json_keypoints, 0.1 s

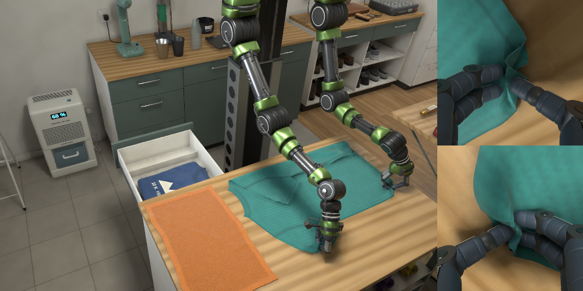R 728 -199 813, -3 2 -100, -88 47 4, 1, tips 0 -6 136, 12 12 141, -12 12 141. L 619 275 814, -3 -2 -100, 72 69 -3, 7, tips 0 8 138, 12 -16 143, -12 -15 142. Base. Camera 1254 -918 1901, -69 37 -62, 45 89 2
{"right": {"points": [731.4, -201.3, 933.1, 736.7, -204.0, 812.8, 718.3, -194.2, 813.5], "thumb": [0.0, -5.8, 136.4], "index": [11.5, 12.2, 141.4], "middle": [-11.5, 12.1, 141.3]}, "left": {"points": [622.0, 277.2, 933.7, 628.6, 283.8, 813.3, 609.3, 265.3, 814.2], "thumb": [0.0, 8.4, 137.9], "index": [11.5, -15.6, 142.5], "middle": [-11.5, -15.3, 142.5]}, "base": [0.0, 0.0, 0.000]}

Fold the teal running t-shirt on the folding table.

{"right": {"points": [729.5, -200.2, 932.2, 734.2, -202.6, 811.9, 716.6, -193.2, 812.7], "thumb": [0.0, -0.9, 136.2], "index": [11.5, 4.0, 140.3], "middle": [-11.5, 3.9, 140.3]}, "left": {"points": [620.4, 276.3, 933.2, 624.5, 280.3, 812.9, 610.1, 266.5, 813.6], "thumb": [0.0, 0.5, 135.5], "index": [11.5, -5.4, 140.1], "middle": [-11.5, -5.1, 140.1]}, "base": [0.1, 0.0, 0.000]}
